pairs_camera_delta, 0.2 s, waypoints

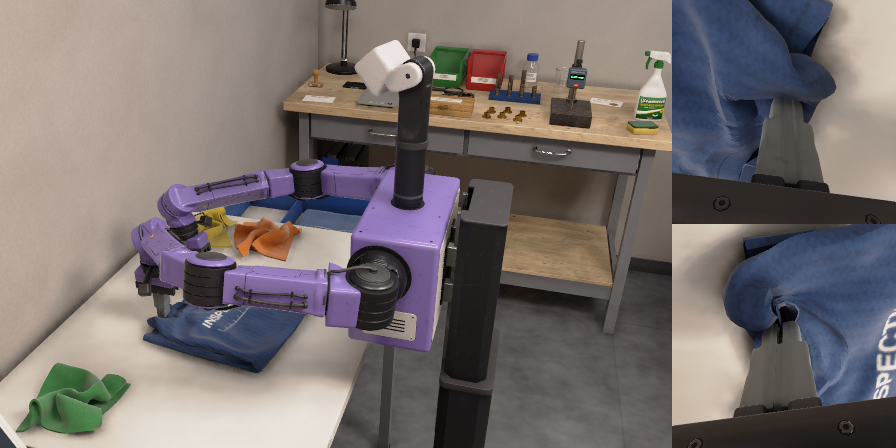R -348 145 1816, 19 94 29, 94 -9 -32, 2. L -407 204 1704, -2 83 56, -96 -17 22, 0. Base. Camera 1159, 2 -89 -46

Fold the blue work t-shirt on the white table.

R: position x=-1 y=+4 z=+4 rotation rx=-0.1 ry=+0.7 rz=-1.7 grip=-2 | L: position x=-3 y=+2 z=+2 rotation rx=-0.8 ry=+0.9 rz=-1.2 | base forward=+1 left=+0 turn_left=+0.0
